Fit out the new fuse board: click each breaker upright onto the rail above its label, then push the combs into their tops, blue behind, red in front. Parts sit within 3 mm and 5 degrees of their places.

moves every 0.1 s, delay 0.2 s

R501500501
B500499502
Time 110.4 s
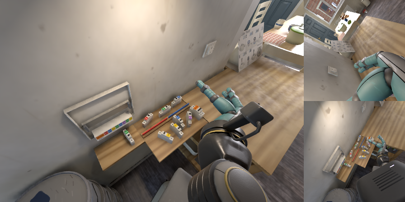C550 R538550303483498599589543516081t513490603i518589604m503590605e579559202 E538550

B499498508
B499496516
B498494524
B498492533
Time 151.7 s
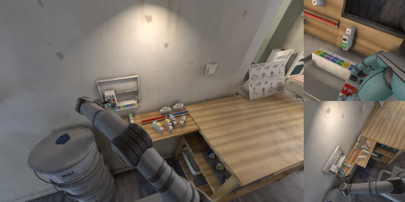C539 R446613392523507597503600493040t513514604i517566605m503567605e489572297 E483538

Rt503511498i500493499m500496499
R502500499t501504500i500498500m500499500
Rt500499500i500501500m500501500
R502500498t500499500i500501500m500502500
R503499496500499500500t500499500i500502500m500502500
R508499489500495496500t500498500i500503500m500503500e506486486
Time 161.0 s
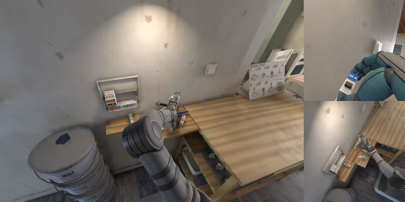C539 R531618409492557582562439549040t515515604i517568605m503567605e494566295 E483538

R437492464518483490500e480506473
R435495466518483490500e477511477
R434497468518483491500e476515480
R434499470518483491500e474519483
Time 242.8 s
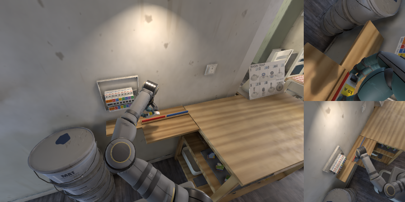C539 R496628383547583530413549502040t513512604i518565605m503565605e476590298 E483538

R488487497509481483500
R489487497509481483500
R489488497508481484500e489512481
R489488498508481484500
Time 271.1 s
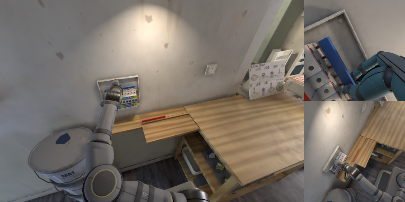C539 R453598405510576565469440574000t514532604i518544605m503545604e470590279 E483538

hold
hold
hold
hold
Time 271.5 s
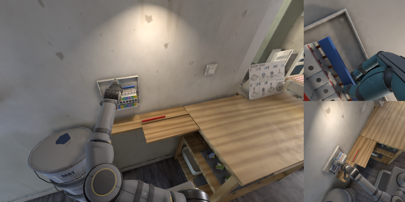C539 R453598405511577563469442576000t514532604i518544605m503545604e470591280 E483538

R501500501499500500500
R502500501498501500500
R502501501497501499500
R502501501495501499500
R501501502494500498500
R501501503493500498500
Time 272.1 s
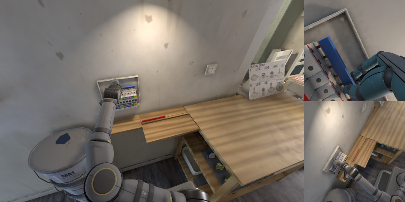C539 R453598405512578561469445577000t514532604i518544605m503545604e470591281 E483538

hold
hold
hold
hold
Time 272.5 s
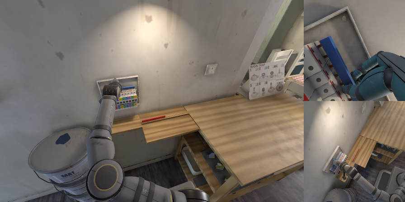C539 R453598405513582556468450580000t514532604i518544605m503545604e471591283 E483538

hold
R502500501501500501500t500513495i499491496m501497498
R502499500503501501500t500499500i500499500m500499500
R502499500504501501500i500501500m500501500
R502498500504500502500t500499500i500501500m499502500
R503496499503498506500t500498500i500502500m500502500
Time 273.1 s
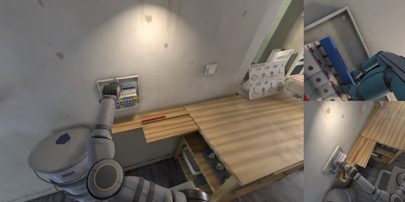C539 R453598405512581558469448580003t514531604i518546606m503546605e470591283 E483538

R504493498501496510500t500497500i500502500m500503500
R502489496499495514500t499496500i500504500m500503500
R500488494498494516500
R496492492498494518500t499499500i500504499m500502500
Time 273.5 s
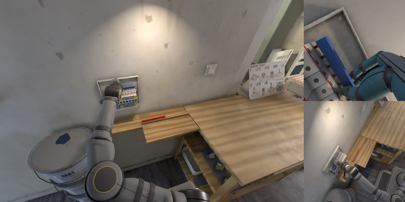C539 R453597405506580560471444578008t514528604i518548606m503549605e472587280 E483538

R494497492498494518500
R494500493499495513500
hold
Rm500501500
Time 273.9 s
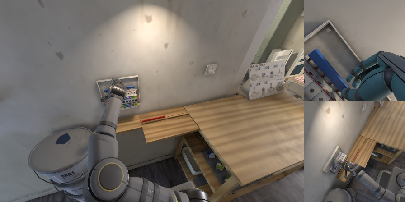C539 R451595402486580558477441577013t513526604i518552605m503551605e475580278 E483538

hold
hold
hold
R504500499499500500500
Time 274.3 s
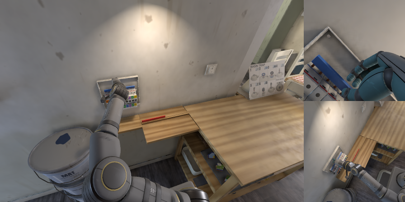C539 R450595401483580557477440577013t513526604i518552605m503552605e476579278 E483538

R506501497
R506502498
R504504500
R502504504
R500505506
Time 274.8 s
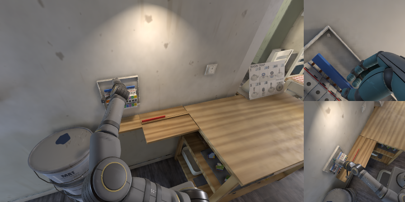C539 R452596401483581557477441577013t513526604i518552605m503552605e476578277 E483538

R500507507m500500501
R499508508
R499509506499499500500m501499501
R500508505
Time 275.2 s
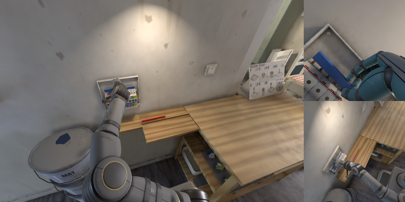C538 R451596402483580557477440577014t513526604i518553605m503554605e476579279 E483538

hold
R500506502m500497500
R500504502
R500502502
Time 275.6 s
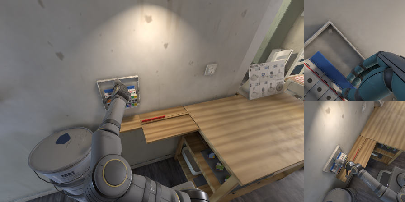C538 R451597403483580557477440577014t513526604i518553605m504554606e476579280 E483538

R500499502i499499501m500496500e499502501
R500497502m500495499
R500494501i500499500
R501492500
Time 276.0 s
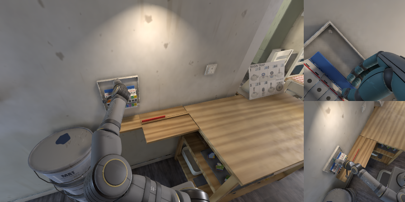C539 R451597403483580557477441577013t513526604i517552606m504553606e476579279 E483538

R501492500
Rm500502500
hold
hold
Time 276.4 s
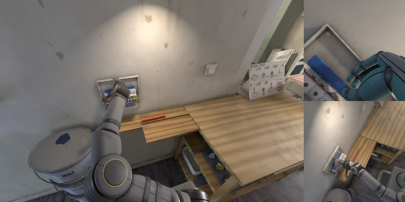C539 R451595403483581556477441577012t513526604i518552605m504550605e476579279 E483538

hold
R506499493t500498500i500502500m500502500
R513499485499501500500m500502500
R523502477497501500500
R532507473495501499500
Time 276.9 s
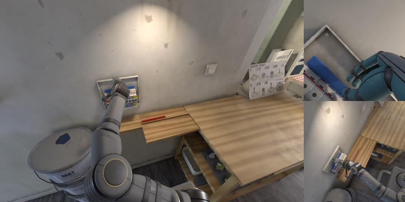C539 R452595402483581556477441577014t513526604i518553605m504553605e477578278 E483538

R541516473494501499500e508487475
R548525475493502499500e508490479
R552534479492502499500e506493486
R553540485491502498500e504496496
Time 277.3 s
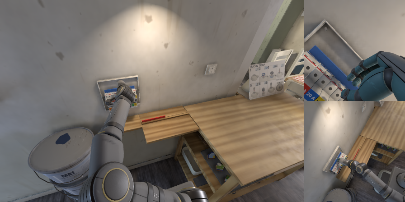C539 R461597394484583553477445580016t513525604i518554605m504554605e479574270 E483538

R552546492491501498500e501499507
R550549499492500498500e498502518
R548552506492500498500e497505528
R546553511492500497500e497508537
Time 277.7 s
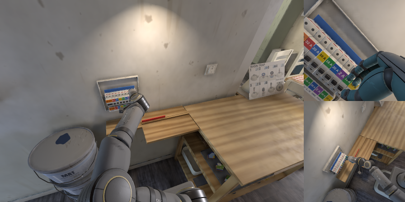C539 R477610389486588546478452585016t513525604i518554605m504554605e480573270 E483538

R543553516492500497500e498512544
R541552519492500497500e499515548
R537549521492499498500e502517549
R534545521492499498500e504518547
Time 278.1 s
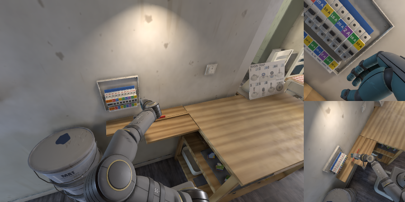C539 R491626392488592538476460588016t513525604i518554605m504554605e479576282 E483538

R529540519493499498500
R524535517494499498500
R518530514495499498500
R512525512496499498500
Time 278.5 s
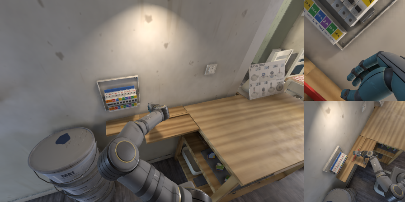C539 R502641398491595530474468591016t513525604i518554605m504554605e480581296 E483538

R507517508
hold
hold
R501501500
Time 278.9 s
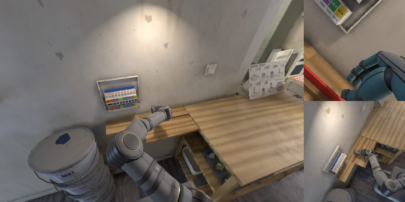C539 R505648401492596527473472592016t513525604i518554605m504554605e481584302 E483538

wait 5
R500500500
hold
hold
R499510503
R498521506e497515509
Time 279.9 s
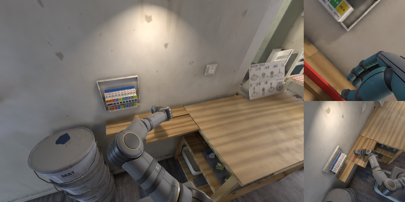C539 R505648401492596527473472592016t513525604i518554605m504554605e481584302 E483538

R498529508e497520512
R498530509e497521512
R498525507e499517510
R499518506e500513508
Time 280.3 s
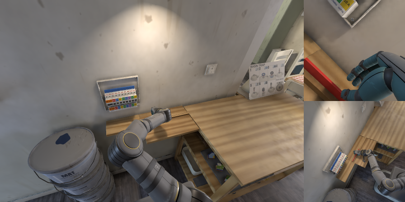C539 R504654403492596527473472592016t513525604i518554605m504554605e481589305 E483538

R500511503
R500505502
hold
Rt500502500i500497500m500498500
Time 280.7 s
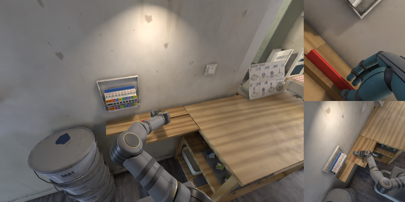C539 R503660404492596527473472592016t513525604i518554605m504554605e480592306 E483538

Rt500505500i500495500m500495500
Ri500495500
Rt500504500i500495500m500495500
Rt500504500
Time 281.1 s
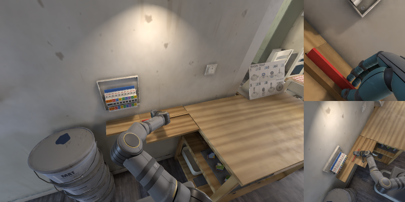C539 R503660404492596527473472592009t513528604i518550605m504550605e480593307 E483538

Rt500503499i500498499m500499499
Rt500503499i500497499m500499499
Rt500504499m500498500
hold
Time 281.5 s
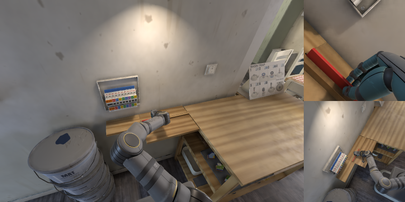C539 R503660404492596527473472592004t513530604i518547605m504548605e480593307 E483538

hold
Rm500499499
R501497500
R501493500
R501487500
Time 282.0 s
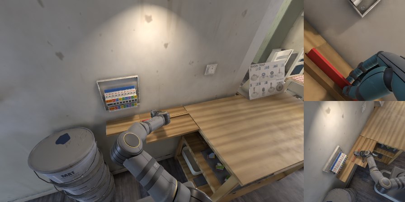C539 R503660404492596527473472592003t513531604i518547605m504547605e480592307 E483538

R501482500
R500476500
R500473500e502487493
R500479500
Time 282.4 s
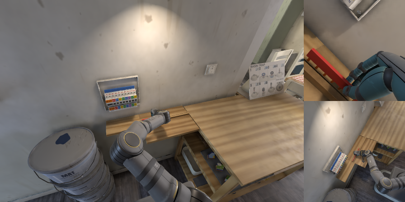C539 R504654404492596527473472592003t513531604i518546605m504547605e481589305 E483538

R501487500
hold
hold
hold
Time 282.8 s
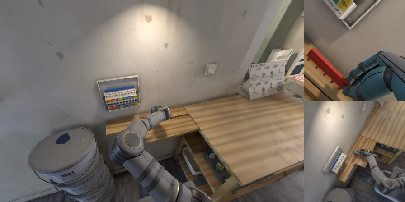C539 R503650404492596527473472592003t513531604i518546605m504547605e481587304 E483538

hold
R498490498
R495480494
R489468489501500501500
R483461484e497477471
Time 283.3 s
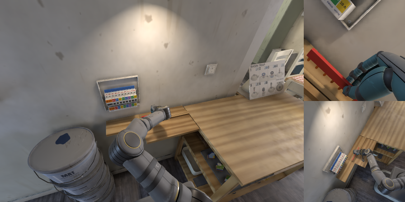C539 R503647403492596527473472592003t513531604i518546605m504547605e481585303 E483538

R476453479502500501500e496475462
R471448477502500502500e497475456
R466444476503500502500e499476453
R463443477e500480453
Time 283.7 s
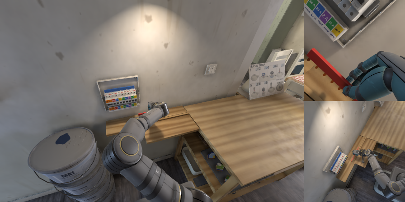C539 R497635398491595529473470592003t513531604i518546605m504547605e480578292 E483538

R460443479503500501500e499485456
R457443483503500501500e498492462
R454444488503500501500e496499470
R452445493503500501500
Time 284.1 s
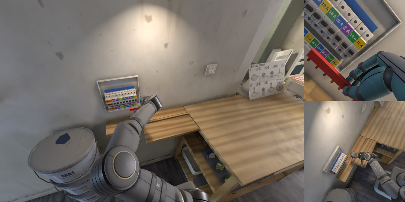C539 R483615391490594532474467590003t513531604i518546605m504547605e480573279 E483538

R452449499503501501500
R453454504503501501500
R456462510503500501500
R460469515503500501500
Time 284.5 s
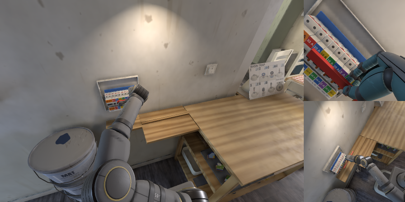C539 R468599391489593535474464590003t513531604i518546605m504547605e478575274 E483538

R466478518504500501500
R472487519
R480495517503500500500
R487501515
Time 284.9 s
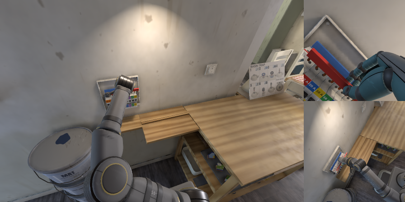C539 R458593395489592538475461588003t513531604i518546605m504547605e476578279 E483538

R493502510
hold
hold
R501500501
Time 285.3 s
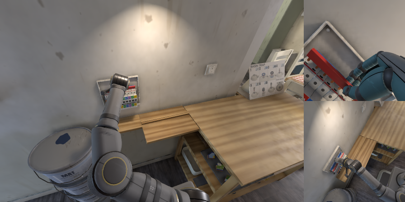C539 R454593399489592539475460588003t513531604i518546605m504547605e476580283 E483538

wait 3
R502501500500500501500
R503502499
R502503499
R502503500
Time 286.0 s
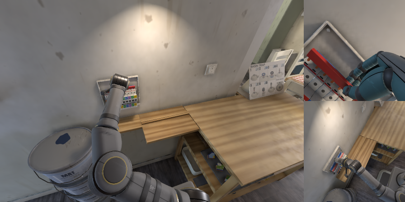C539 R454594399489591539475459588003t513531604i518546605m504547605e476580282 E483538

hold
hold
R501500501
hold
